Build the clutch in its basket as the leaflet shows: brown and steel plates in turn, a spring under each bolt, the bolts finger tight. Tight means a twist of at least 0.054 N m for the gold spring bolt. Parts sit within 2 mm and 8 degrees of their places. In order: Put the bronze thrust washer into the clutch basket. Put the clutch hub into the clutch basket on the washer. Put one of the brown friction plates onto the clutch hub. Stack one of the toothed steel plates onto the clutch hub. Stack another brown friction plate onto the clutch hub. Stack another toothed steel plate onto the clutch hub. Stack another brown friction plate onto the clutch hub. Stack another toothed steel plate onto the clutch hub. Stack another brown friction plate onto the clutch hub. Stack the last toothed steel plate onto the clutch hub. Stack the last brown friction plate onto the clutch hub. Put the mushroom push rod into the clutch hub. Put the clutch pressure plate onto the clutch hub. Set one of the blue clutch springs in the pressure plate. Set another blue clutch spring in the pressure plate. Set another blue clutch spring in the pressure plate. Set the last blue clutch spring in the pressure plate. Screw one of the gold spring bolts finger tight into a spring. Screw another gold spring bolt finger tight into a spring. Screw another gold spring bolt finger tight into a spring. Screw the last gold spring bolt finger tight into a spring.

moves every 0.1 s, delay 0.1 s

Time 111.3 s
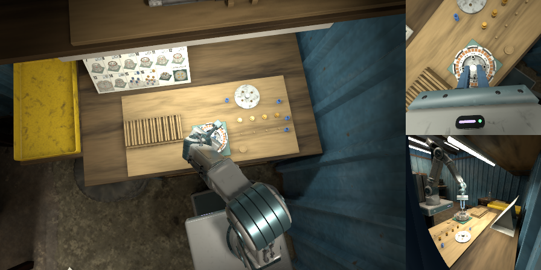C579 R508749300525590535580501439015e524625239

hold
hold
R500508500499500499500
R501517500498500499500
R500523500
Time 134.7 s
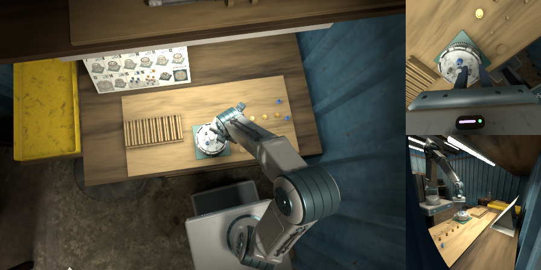C579 R522751301500600500589500454023e548628248

R550510517500488500500
R550511517501488500500
R550511516501487500500e531512509
R550511516500487499500e533514509
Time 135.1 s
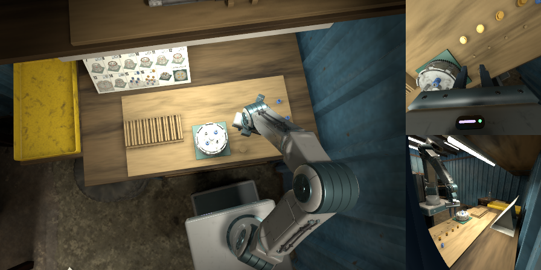C579 R543756308500600500596501471026e559631252

R550512517500488499500
R549513517500488500500
R549513516500487500500
R550513516501487500500
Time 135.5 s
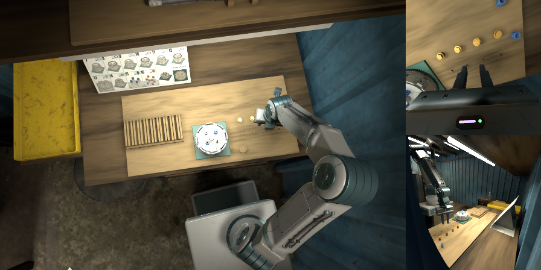C579 R564761315500600500599500489026e573638256

R549512517501488499500
R549512516500488499500
R542510514500489500500
R532507510501492500500e522516500
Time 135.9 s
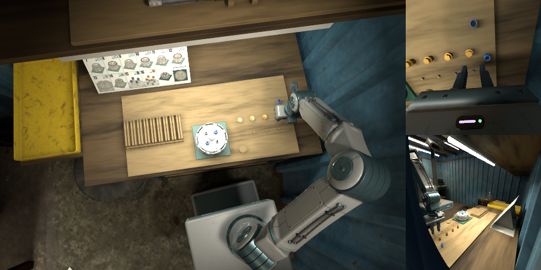C579 R585766322500600500600500508026e585646258

R519503506501496499500
R508500503500498499500
hold
hold
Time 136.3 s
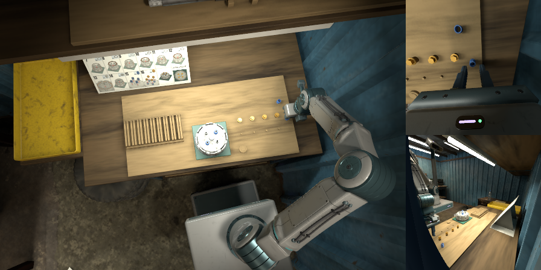C579 R592767325500600500599500514026e591651258

hold
R499509501
R498517502
R499520501500500501500
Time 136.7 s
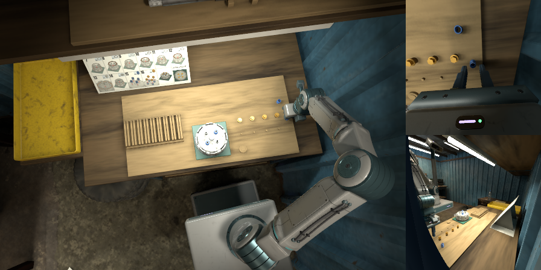C579 R591769325500600500599500514026e591652259

R500516500
R500509499
R499503500
hold
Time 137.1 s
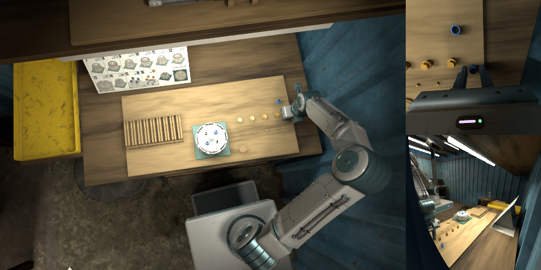C579 R591775325500600500599500514026e593655262

R500500500500500500485
hold
hold
hold
R500498500
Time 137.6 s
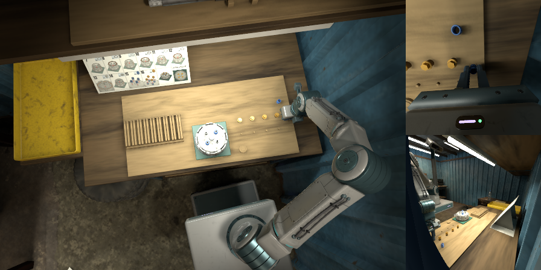C579 R591775325500600500599500514015e593655262

R498488500500499500500
R493478499500496500500
R480471495500492500500
R466470492500490500500
